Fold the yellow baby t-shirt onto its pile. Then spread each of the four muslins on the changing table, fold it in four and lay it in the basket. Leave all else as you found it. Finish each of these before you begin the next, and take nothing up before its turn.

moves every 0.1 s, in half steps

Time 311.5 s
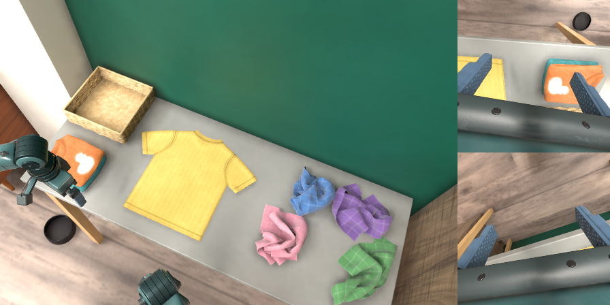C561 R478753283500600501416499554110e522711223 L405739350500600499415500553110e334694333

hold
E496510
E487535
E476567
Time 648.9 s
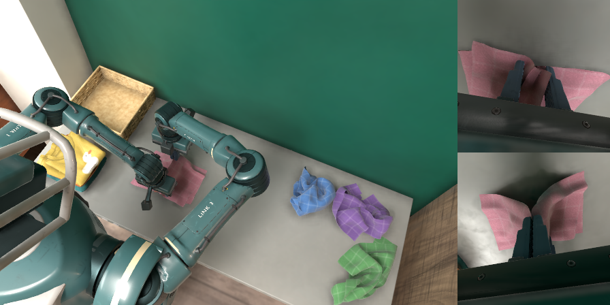C561 R474763392499600497593500462002e523686341 L463783370505599511408500538026e397708398

L506500498500500500490
L504500498500500500490
L503500497500500500492
L503500497500500500494
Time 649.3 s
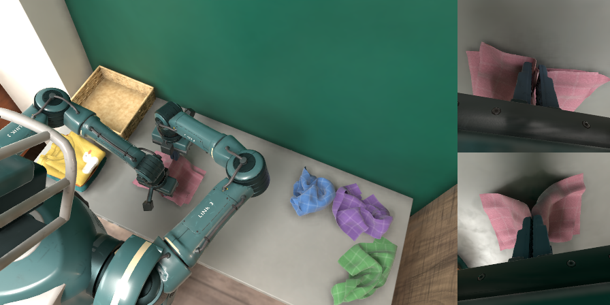C561 R474763392499600497593500462002e523686341 L464783370505599511408500538006e398709397

hold
L502500499
hold
hold
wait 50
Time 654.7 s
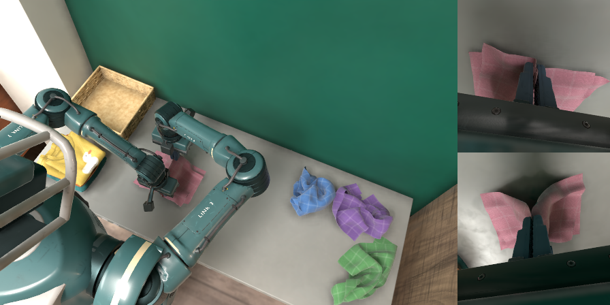C561 R474763392499600497593500462002e523686341 L464783369505599511408500538004e398709397

R500496500 L499486498e504488500
R501492502 L498470496e502478504
R501488502 L498464496498500501500e498478505
R500486500 L497462497
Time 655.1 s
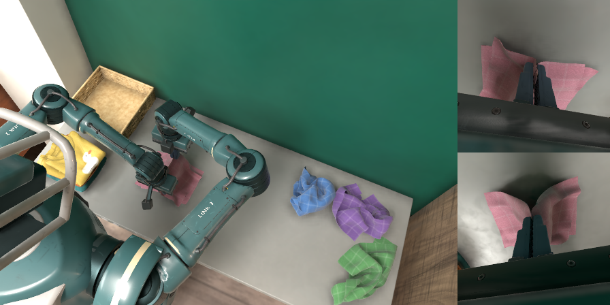C561 R474761392499600497593500462002e523685341 L464776369505599510407500538004e398705398

R500482500 L497460497
R500478500 L497460497498500501500
R499476503 L497458499
R499472503 L497456499
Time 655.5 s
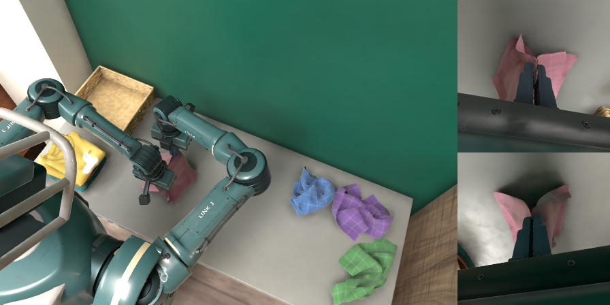C561 R474756392499600497593500462002e523683340 L464767368504599509408500538004e397701399

R498466501498500501500 L497452497
R497460499 L497450497498500501500
R498454501 L497448499
R499448503498500501500 L497448499e499466503
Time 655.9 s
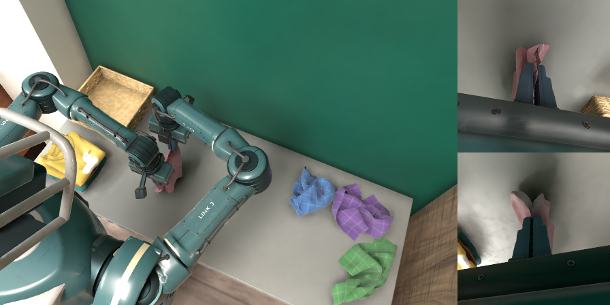C561 R473747392498600496593500462002e524679340 L463756368504600508408501538004e396696400

R499444503e496470495 L497446499
R498446501e496470495 L499448498499500503500
R498466501e497480497 L497468499
R500490500 L500490500
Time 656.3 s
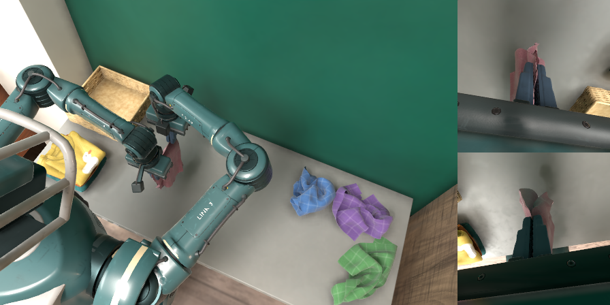C561 R473737392498600496593500463002e523674339 L463747368503600508408500538004e396689400

hold
hold
hold
hold
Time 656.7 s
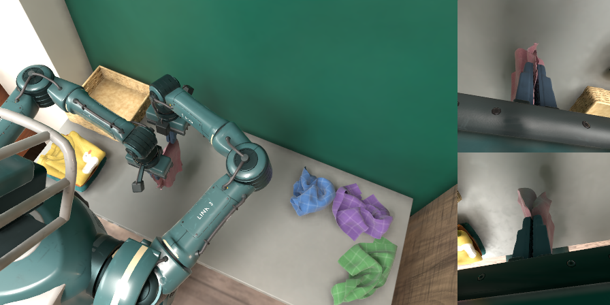C561 R473737392498600495593500463002e523673339 L463748368503600508407500538004e396689400

hold
hold
hold
hold
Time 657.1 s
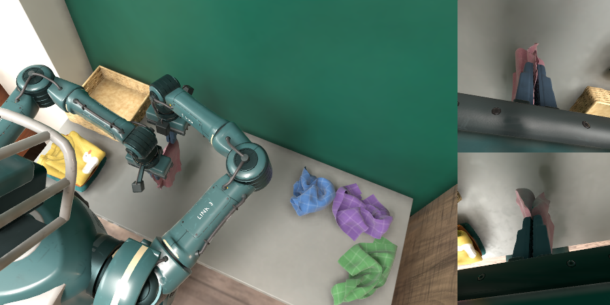C561 R473738392498600495593500463002e523673339 L463748368503600508407500538004e396689400

R491490510501514502500 L480490515502512499500
R484482518502526504500 L461480532501524497500
R478478525503530503500 L452476540501530497500
R478478525503530503500 L454478541502530499500
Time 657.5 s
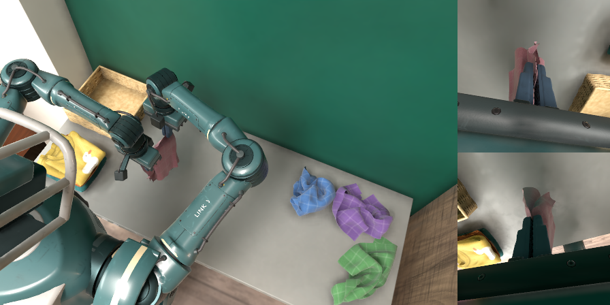C561 R469734396495600497584502447002e521672340 L455744374506600508415501553004e387688403

R478478525503530503500 L457480542504530500500
R476480525505530502500 L455480543505530502500
R474482526505530502500 L456482545505530502500
R475482528506530504500 L457482547504528500500
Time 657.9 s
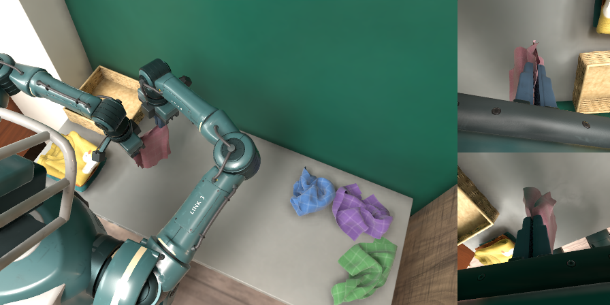C561 R464730402493600502570506429002e516670343 L445740384508599510430498571004e373686405

R475484528506530504500 L457484547505528502500
R475486528506530504500 L457486547507528501500
R473486529504530505500 L458486548507530501500
R471488530504528505500 L458488550508530503500e446490495
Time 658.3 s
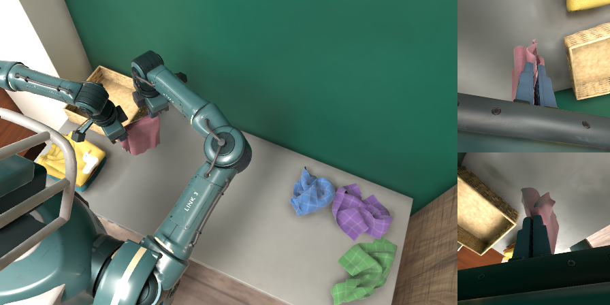C561 R459726408491599507552511415002e511668346 L436736394509599512447494585004e360686405

R471490530506528504500 L458490550508528503500
R471492530507530506500 L458492550508528503500
R470494532507530506500 L457494553508530503500
R468494533507528506500 L459494557508528503500
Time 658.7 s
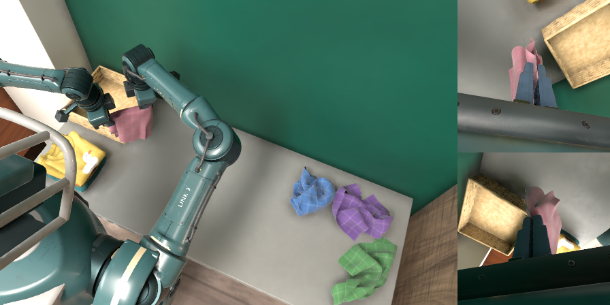C561 R452725415489598514532516407002e506667349 L426735405510598516467488594004e348685403

R467496534507528506500 L459494557509528505500
R468496533509528505500 L460494558509528507500
R467496534509528507500 L460496560511528506500
R465494535509528507500 L461496562511528506500
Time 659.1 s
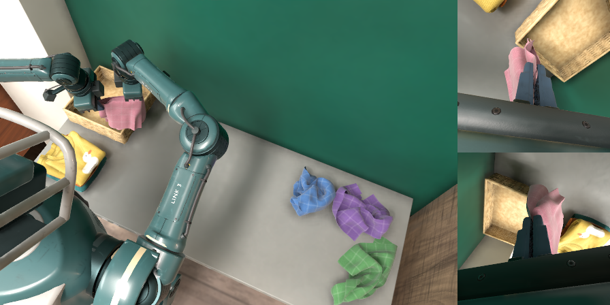C561 R445724422488597522510523403002e499667352 L418734418510597521488481597004e339686401

R461496536509528507500 L461496562512528508500
R462496538510528509500 L463496566514528507500
R462498538512528508500 L462496568514528507500e473498488
R460498539512526508500 L462498568513528510500e478496490
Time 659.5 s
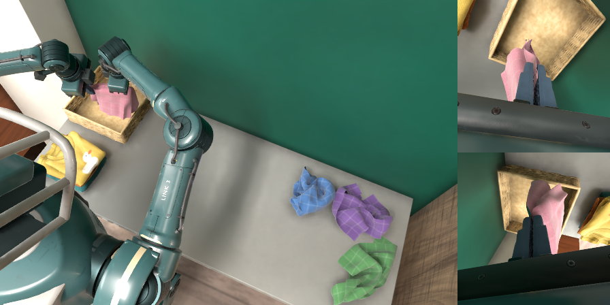C561 R436723430489594531488530405002e491667354 L409733433510596527510472595004e333686398

R458496540513526510500 L462496570514528512500e483498492
R461498541513526510500 L465496571515528511500e486502493
R459498541513526510500 L464498574515526511500e489500494
R460498539513524510500 L465498567514524512500
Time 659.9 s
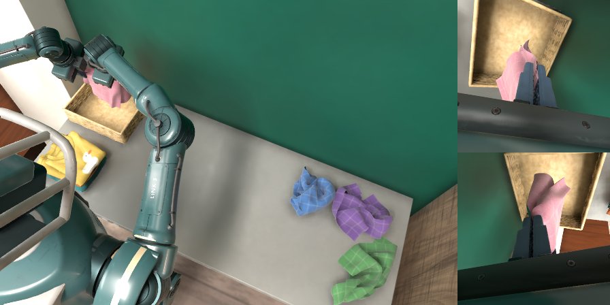C561 R427723439489590542468536413002e481669357 L401733448508593535531464588004e330686396

R473500524509516507500 L479498542509516507500
L493500514
L500500500501500502500
hold
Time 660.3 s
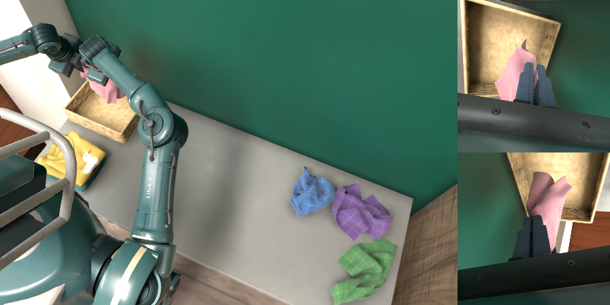C561 R425723441489589545463538415002e477670358 L399733451508593537537463585004e329686396

L500500500
hold
hold
hold
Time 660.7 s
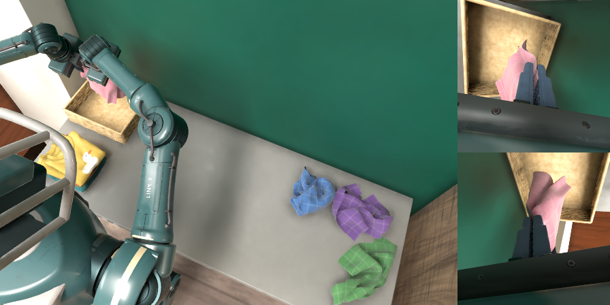C561 R425723441489589545463538415002e477670357 L399733452507593537536463585004e329686396

hold
hold
hold
hold
hold
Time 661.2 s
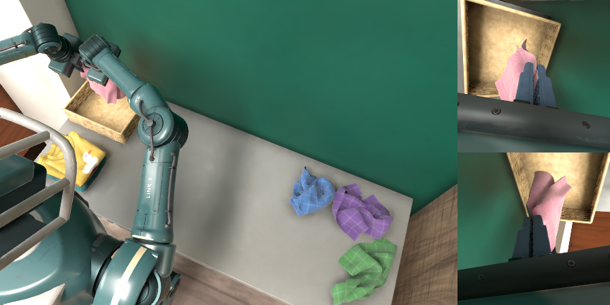C561 R425723441489589545463538415002e477670357 L399733452507593537536463585004e329686396

hold
hold
hold
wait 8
R511512521510502498500 L508510523513500499500
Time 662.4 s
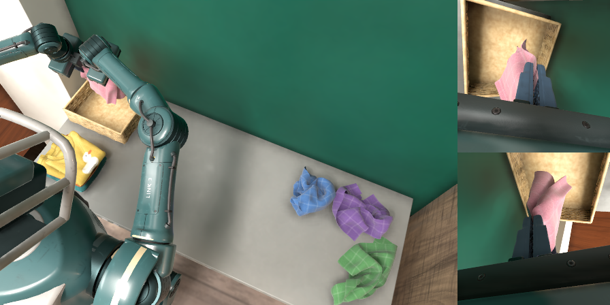C561 R425723442489588546463539416002e477670357 L399733452508592538536462585004e329686396

R522524541521502498500 L515520546524498501500
R524530546525502498500 L517528551527498502500
R522530543525502498500 L518526547526500500500
R517530536521500498500 L513526540523500499500
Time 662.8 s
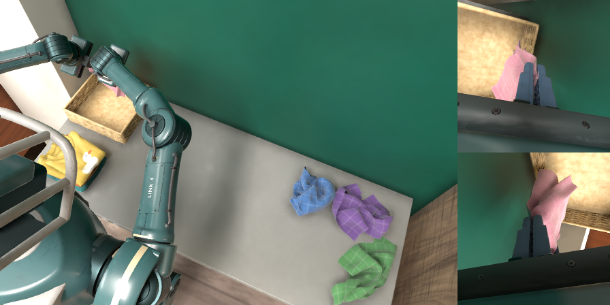C561 R430729451492579561463554425002e479673358 L403738463507583555536446576004e333689398

R514532529517500499500 L511528532519500498500
R511534526515502500500 L510530528514500496500
R509534522514502498500 L509532522511500495500
R505536517513500499500e501534508 L508534518511500495500
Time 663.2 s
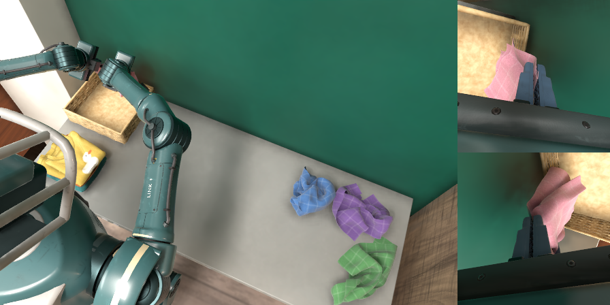C561 R433737457493572569463562431002e478677359 L405745468509577563535438571004e335693399

R504536516511500500500e518564507 L507536517511502495500
R505538513509500501500e524578505 L505538513507502497500
R507536512507502501500e516566502 L504534509506500498500e508510503
R502522506504500500500e507536501 L502522506
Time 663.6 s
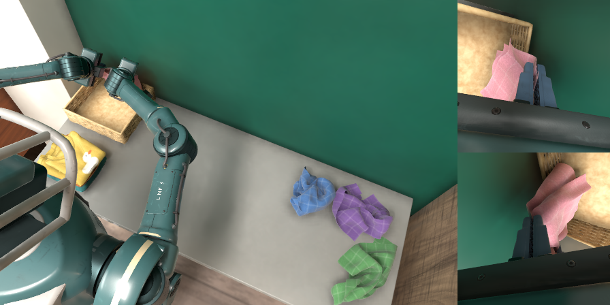C561 R434745459493568573462566435002e482691360 L406753471510573567534434567004e336697399

R501506502502500499500e500510500
R500500500e498500501
Re498500501
hold
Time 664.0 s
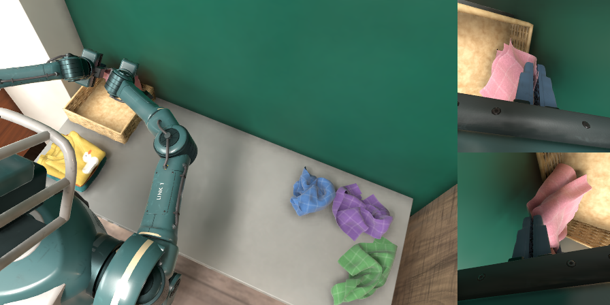C561 R434745459493568573463566435002e482693360 L406753471511573567534434567004e336697399

hold
hold
hold
hold
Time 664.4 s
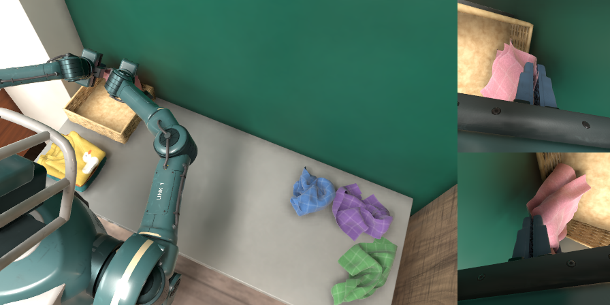C561 R434745459493568573462566435002e482693360 L406753471511573567534434567004e336697399

hold
hold
R497504493e506510499 L497504493e500502500
R493508483497500499500e510514498 L494510485497500499500
R491514480496500500500e508514499 L492514482494502501500
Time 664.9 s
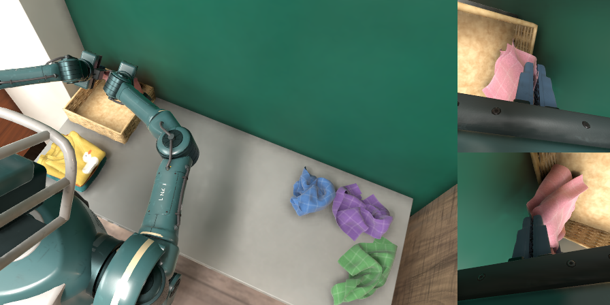C561 R433746457493569572463565434002e483694360 L405754469511574566533434568004e335697399

R491516480493500499500e506514498 L492518482494502501500
R491516478491500499500 L492518482491500499500
R490518476491500499500 L491520480491500499500
R489522474489500500500e500512500 L491522480489500500500
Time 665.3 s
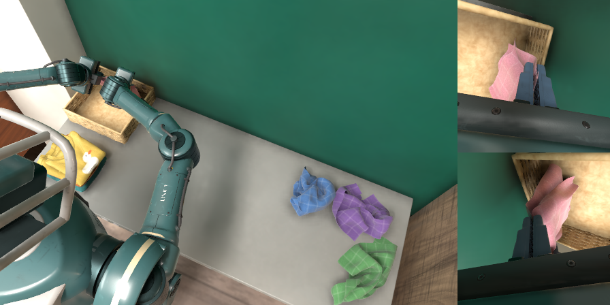C561 R431750452493573568463561430002e484696360 L403759465511578562534439571004e333698398

R490524472487500499500e498524501 L491524478487502501500
R489528470484500498500e496522500 L490524476485502500500
R487530469484500498500 L490528476485502500500
R486532467482500499500 L489530474483500501500
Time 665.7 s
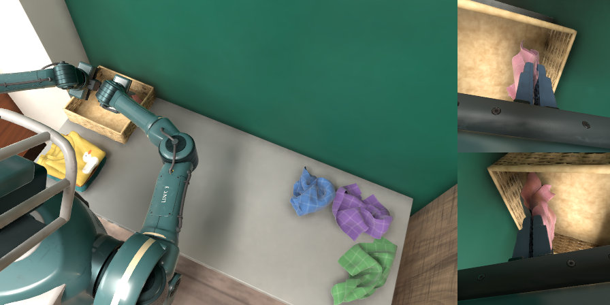C561 R428756445494581559464553423002e483700360 L401764459512584552535447577004e331699397

R486532467480500500500 L489530474481500502500
R491522480487500499500 L493518483487500501500
hold
L500500500
hold
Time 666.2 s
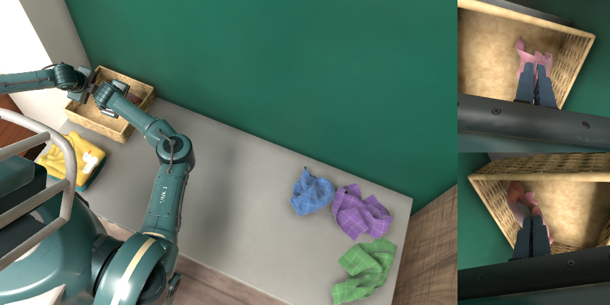C561 R427760442494585552464547419002e481702360 L400767456511588546535453581004e331700397

R501496502 L501498502
R505476511507500501500 L503478507506500499500
R509454520514500503500 L505458513513500501500
R510446524515500505500 L506452515514498503500
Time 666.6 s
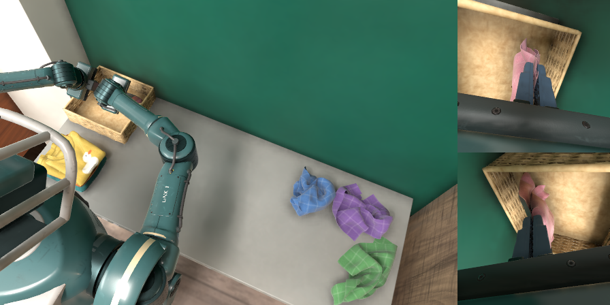C561 R428753445493581558463552423002e483700360 L401762458511585551535449578004e330699397

R510452524514500503500 L507458517513498501500
R511462526514500503500 L508466518513500499500e506486504
R508474525513500501500 L508476518513500499500
R511484526513500499500 L509484522513500499500
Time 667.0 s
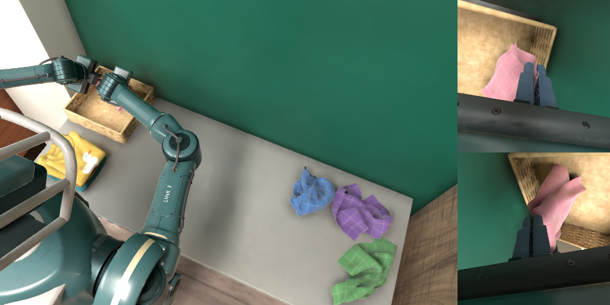C561 R430746450492575566463559428002e485697360 L403755462511580559535441573004e331696397

R512490528511500500500 L509492522511500500500
R512494528511500500500 L509494522511500500500
R510494528511500500500 L510494524511500500500
R510494528511502500500e490518502 L511496526510500498500
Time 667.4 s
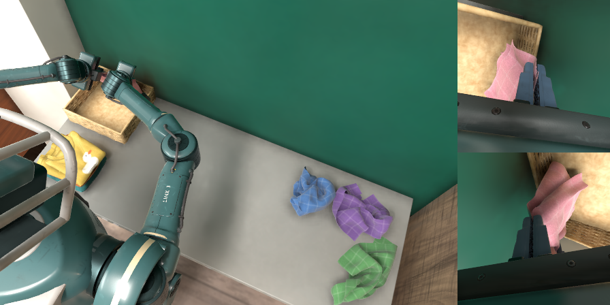C561 R433744456493570571463565433002e485698360 L405754468511575565534436568004e333697398

R513496529510502498500e489520500 L512496528510498498500
R513498531508502499500 L512498528508500499500
R512498529508500499500 L511498526508500499500
R507500517 L505500517
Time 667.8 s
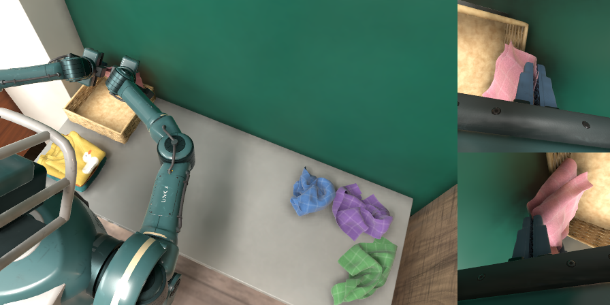C561 R435744462494566575463569437002e482701360 L407753473511571570533431564004e337698400

hold
hold
hold
L500500500
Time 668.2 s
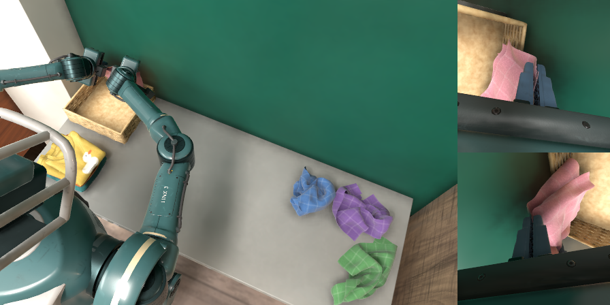C561 R435744463494565575463569437002e482701360 L407753474511571570533431564004e337698400

hold
hold
hold
hold
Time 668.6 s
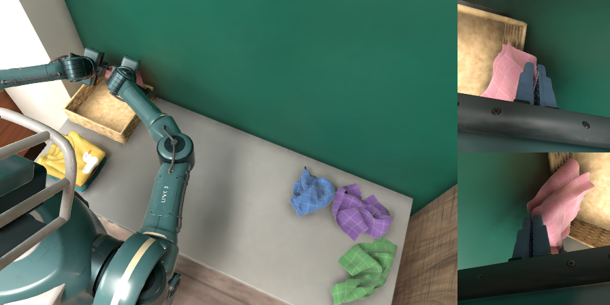C561 R435744463494565575463569437002e482701360 L407753474511571570533431564004e337698400

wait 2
L499502498
R498508494498500501500 L498514494498500501500
R495514487496500502500 L495524487496500500500
R490514476494500501500 L491522480492500501500
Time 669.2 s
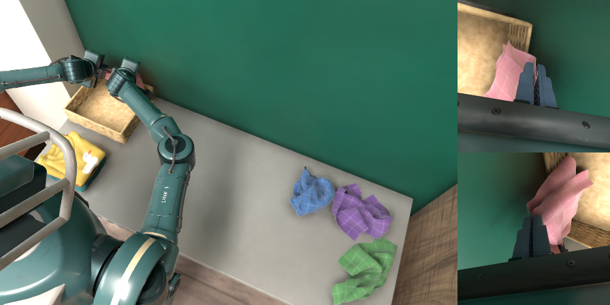C561 R435745461494566575463568437002e482701360 L407756472511572569533432565004e337699400

R486508467489500500500 L488514472490500502500
R482506458486500502500 L487510469487502501500
R482506453483500501500 L485512465483502501500
R482510453480500500500 L485514465480500500500
